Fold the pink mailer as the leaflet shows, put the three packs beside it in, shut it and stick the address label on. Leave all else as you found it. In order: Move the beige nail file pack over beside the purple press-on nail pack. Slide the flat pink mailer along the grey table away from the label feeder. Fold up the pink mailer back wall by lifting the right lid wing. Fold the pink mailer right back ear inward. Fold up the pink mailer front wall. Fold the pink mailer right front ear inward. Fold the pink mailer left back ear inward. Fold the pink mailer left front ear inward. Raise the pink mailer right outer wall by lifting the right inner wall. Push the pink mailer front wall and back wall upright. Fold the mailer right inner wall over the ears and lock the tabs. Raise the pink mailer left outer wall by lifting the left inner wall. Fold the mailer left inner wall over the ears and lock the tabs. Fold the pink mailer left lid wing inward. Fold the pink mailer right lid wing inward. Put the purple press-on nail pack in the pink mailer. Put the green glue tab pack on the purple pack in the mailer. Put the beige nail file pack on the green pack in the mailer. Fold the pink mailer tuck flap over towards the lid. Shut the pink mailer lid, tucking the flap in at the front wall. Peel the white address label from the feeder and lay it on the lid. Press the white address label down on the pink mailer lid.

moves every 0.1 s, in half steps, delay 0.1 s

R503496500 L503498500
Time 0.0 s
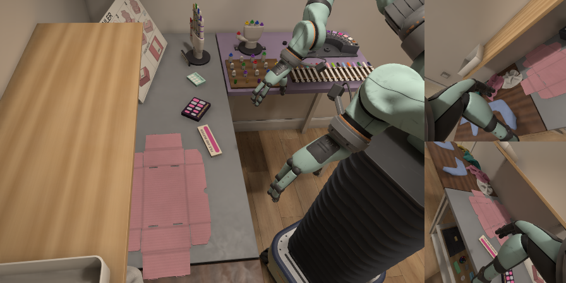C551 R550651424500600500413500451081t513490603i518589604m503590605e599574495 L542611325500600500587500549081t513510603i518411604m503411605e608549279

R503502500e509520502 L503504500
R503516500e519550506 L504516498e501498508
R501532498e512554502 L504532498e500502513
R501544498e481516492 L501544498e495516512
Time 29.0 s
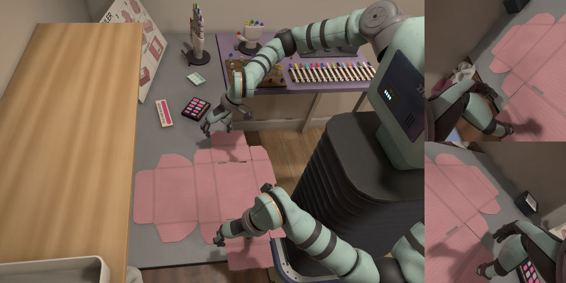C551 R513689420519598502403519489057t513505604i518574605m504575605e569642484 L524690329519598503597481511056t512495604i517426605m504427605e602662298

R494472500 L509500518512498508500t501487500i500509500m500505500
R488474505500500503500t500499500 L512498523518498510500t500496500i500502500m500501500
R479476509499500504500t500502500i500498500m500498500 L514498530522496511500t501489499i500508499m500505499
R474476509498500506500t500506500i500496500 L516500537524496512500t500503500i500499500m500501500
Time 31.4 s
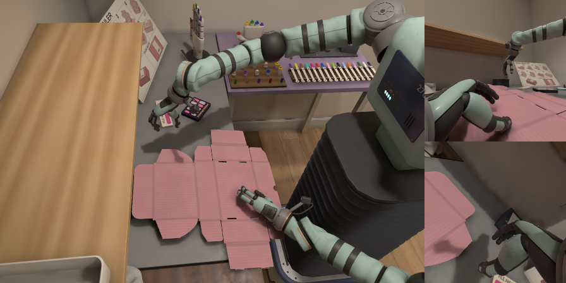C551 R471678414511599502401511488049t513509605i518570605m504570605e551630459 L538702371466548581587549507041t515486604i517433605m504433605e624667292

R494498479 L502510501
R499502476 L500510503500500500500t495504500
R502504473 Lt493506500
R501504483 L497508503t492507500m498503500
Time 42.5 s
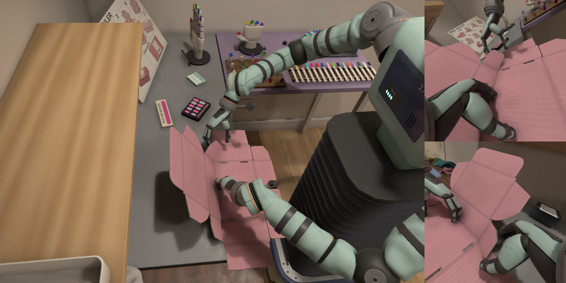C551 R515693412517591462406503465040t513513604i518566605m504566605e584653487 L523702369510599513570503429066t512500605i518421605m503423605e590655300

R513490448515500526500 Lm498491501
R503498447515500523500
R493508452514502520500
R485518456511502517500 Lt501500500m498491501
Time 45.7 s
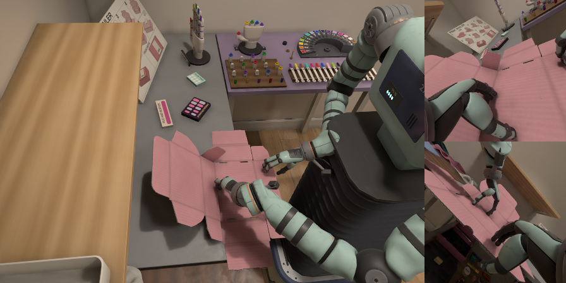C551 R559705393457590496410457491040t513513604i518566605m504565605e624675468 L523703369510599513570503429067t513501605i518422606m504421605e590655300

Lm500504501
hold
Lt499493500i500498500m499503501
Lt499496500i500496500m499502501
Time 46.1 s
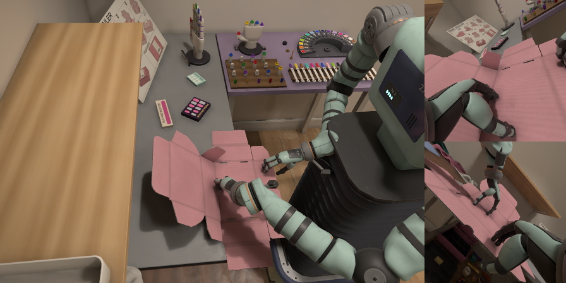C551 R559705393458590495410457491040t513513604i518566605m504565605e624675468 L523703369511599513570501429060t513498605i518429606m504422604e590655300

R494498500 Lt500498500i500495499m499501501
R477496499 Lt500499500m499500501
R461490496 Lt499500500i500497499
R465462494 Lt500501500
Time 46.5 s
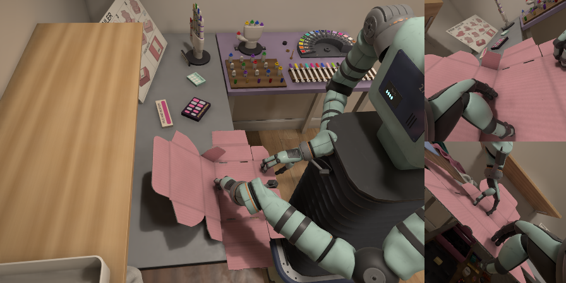C551 R557705393458590495410457491040t513513604i518566605m504565605e623675468 L523703369511599512570501429061t513497605i518425606m504422604e589655300

R471434497e482502487
R454428495501500498500t500505500e466502482 Li500499500
R433438493501500496500t501509500e449500470
R420468490501500490500t501511500e440498465 Lt500502500
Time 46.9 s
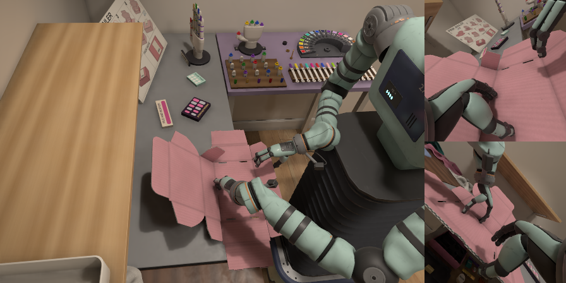C551 R549694393458591496410458491048t512505604i518566605m504565605e617675465 L523703369511599512571501429062t513497605i518423605m503422604e589654300

R417498490503500484500t502512500e437496466
R436510493503500484500t502514500e451494474
R459512496500502487500t502513499e469494484 Lm500500501
R480508499e485498493
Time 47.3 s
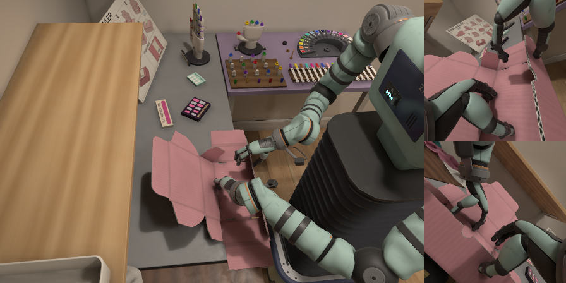C551 R534692391468595497406468490043t512510605i518566605m504565605e606675458 L523703369511599512571501429063t513497605i518422605m503422604e589654300

Rt502511499
Rt502510499
R500496500
R521488502t502509499
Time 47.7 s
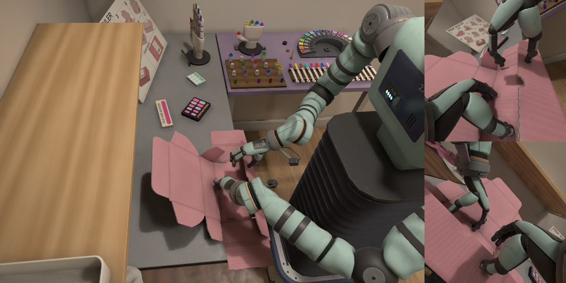C551 R532693391471596497405471491040t512513604i518566605m504565605e604675457 L523703369511599512571501429063t513497605i518422605m503422604e589654300

R545482506500498500500
R552490515500492500500t501505499
R549502526501486498500t501502500
R537508537501482498500e516486571
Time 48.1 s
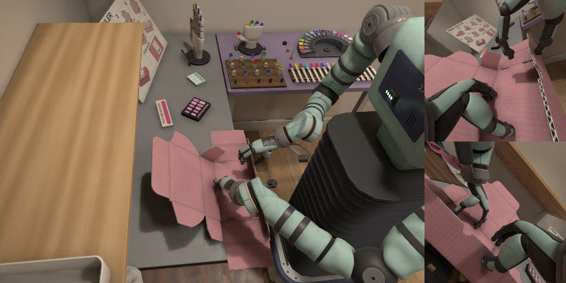C551 R540690392471596496405470488034t514519604i518566605m504565605e610675460 L523703369511599512571501429063t513497605i518422605m504422604e589654300

R525512545500482500500t499498501e506476583
R514512551501482498500t499497500e500470584
R507510553501484496500t499495500e497468578
R503506537500490497500t499495500e497474553
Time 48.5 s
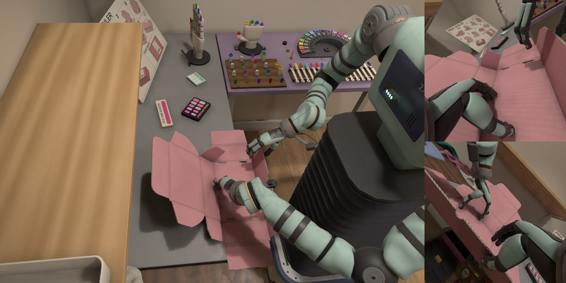C551 R546693400472596493407471477034t514519604i518566605m504565605e612671476 L523703369511599512570501429063t513497605i518422605m503422604e589654300

R501502517t499496500
R499500504
hold
R498498499
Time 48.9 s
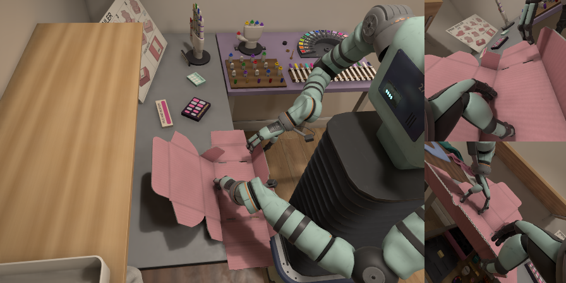C551 R546694407473596491408472471039t513514604i518566605m504565605e612667484 L523703369511599512571501429063t513498605i518422605m503422604e589654300

hold
R499498504500498500500
R495500522495494496500
R486502538488490492500
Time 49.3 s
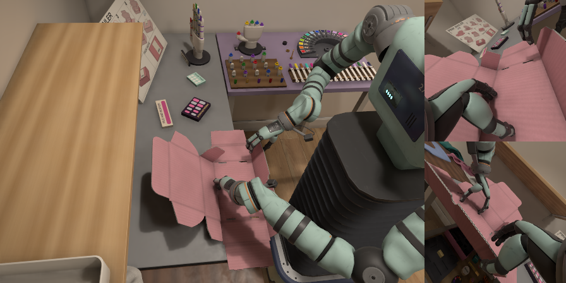C551 R546694408474596490409472470040t513513604i518566605m504565605e612667485 L523703369511599512571501429063t513497605i518422605m503422604e589654300

R480502533486490491500
R476496516490494494500
R464484499493496496500
R453476484493498496500
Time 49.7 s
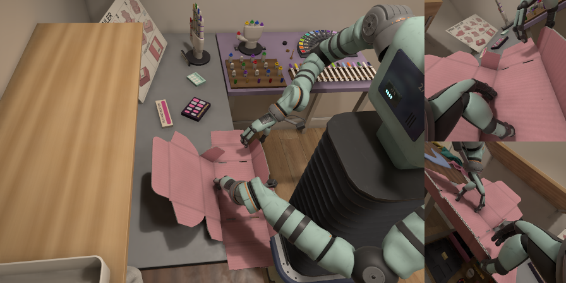C551 R541694413480596481409474467040t513513604i518566605m504565605e608659494 L523703369511599512571501429063t513498605i518422605m503422604e589654300

R456478471493498496500e449496483
R464480462494498495500e450500476
R475486455495498488500e453504468
R486492452496498483500e457504464
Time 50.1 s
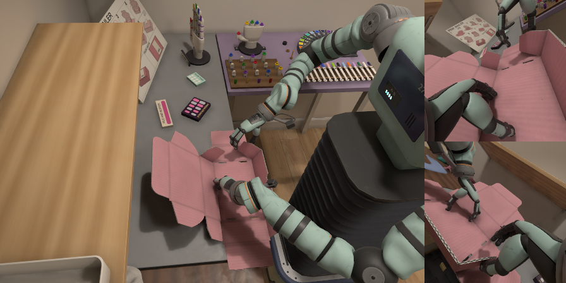C551 R532690407484596475409476467042t512511604i518566605m504565605e598658491 L523703369511599512571501429063t513498605i518422605m503422604e589654300

R499500452497498479500t502503500e461504462
R507504454498500475500e466506463
R519506459501500477500
R528508466501500483500t502502501
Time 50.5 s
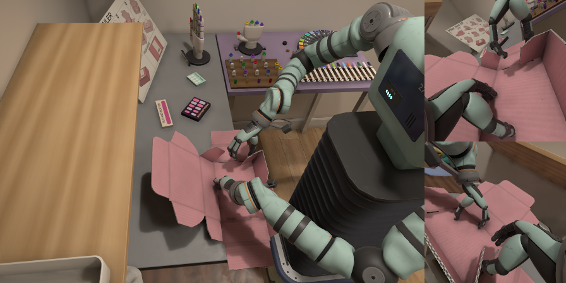C551 R533691397501596473406491467040t512513604i518566605m504565605e589659483 L523703369511599512571501429063t513498605i518422605m503422604e589654300

R529508475500500487500
R527508484501500493500
R517504489501500496500
R504496498t502499500
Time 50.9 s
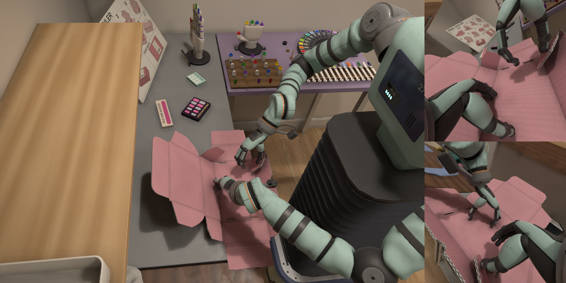C551 R539693392508596474406499466038t513515605i518566605m504565605e588662478 L523703369511599512571501429063t513498605i518422605m504422604e589654300

R490474512499500504500t501498500
R481454523496500507500
R473452529495502509500t500498499
R469462534495504509500t500497499i500501500m500502500
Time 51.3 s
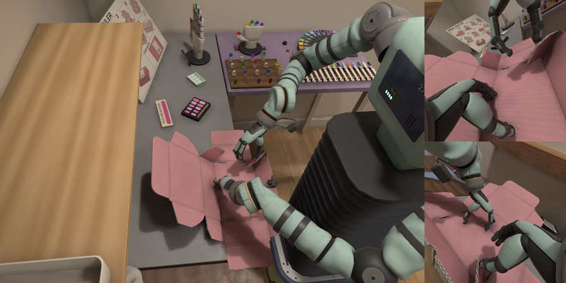C551 R537688394506596473406497466039t514514605i518566605m504565605e587660480 L523703369511599512571501429063t513498605i518422605m503422604e589654300

R467474535495506506500t499497500i500502500
R469484531493508505500m500502500
R478490520495508503500t499499500i500501500
R489496509
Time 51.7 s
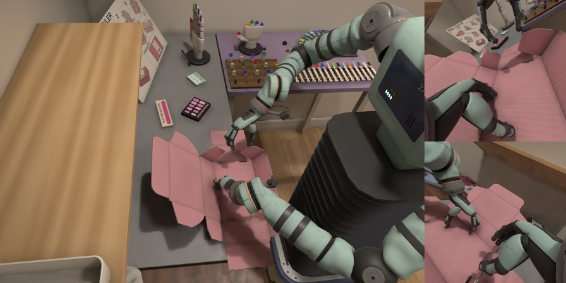C551 R530682402500595468405490471043t513511605i518567605m504567605e588656486 L523703369511599512571501429063t513498605i518422605m503422604e589654300

R496498505
hold
hold
R500498497
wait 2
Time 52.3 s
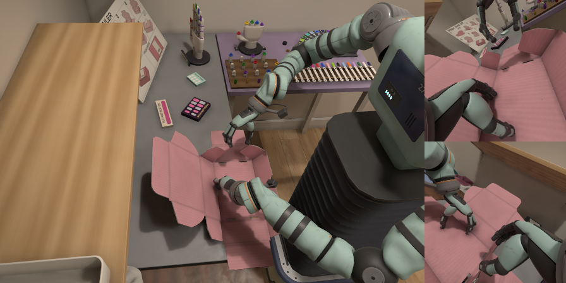C551 R529681403499595467404489473044t513511604i518568605m504567605e588656487 L523703369511599512571501429063t513498605i518422605m503422604e589654300

R501498498
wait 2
R496500483503486500500t500498500i500502500m500502500 L507480495
R490502468508472499500t500497500i500503500m500503500 L508442491500496497500t500499500i500503500m500502502
R490502465508468499500t500496500i500503500m500503500 L510420479505486497500t500493500i500506500m500505500
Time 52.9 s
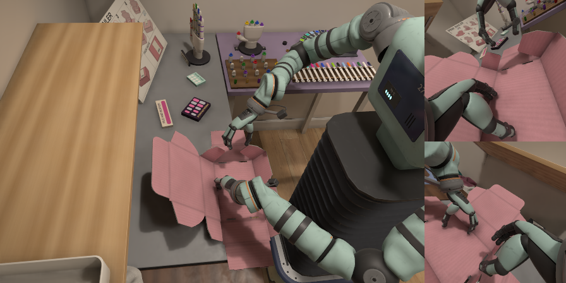C551 R528682401501595469407490465045t513510604i518568605m504568605e586655487 L523699369512599512571500429064t513498605i518422605m503421605e589654299

R492504467507468501500t500498500 L519424461507478495500t500485500i500511500m500507500
R493506465507468501500t500497500i500503500m500503500 L527436447507472495500t500499499i500501500m500503500e531488451
R494508464508466499500 L523446436508468494500t500497500i500504500m500503500e538490449
R491514461508466499500t500495500i500505500m500505500 L516460425508468494500t500504499i500498500
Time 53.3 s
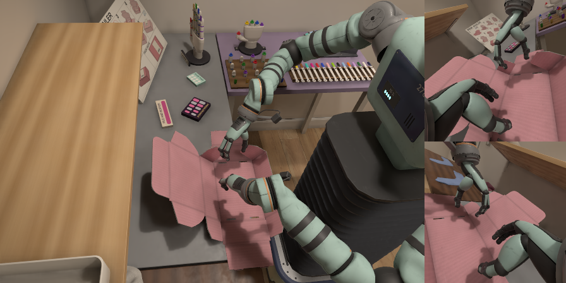C551 R525684393508597477418493443052t513507604i518572605m504572605e577651483 L527684359512598519583501444050t513490605i518429605m503427605e593650289

R488520458508466499500t500498500i500502500m500502500 L510472420505470494500t500499500i500502500m500503500
R488528458508464499500t500495500i500505500m500505500 L504478414505470494500t500497500i500502500m500501500
R490538460507466501500t500498500i500502500m500502500 L503482413505472494500t500488499i500508499m500504500
R493542471506476502500t500496500i500504500m500504500 L500490429506478492500t500497500i500502500m500501500
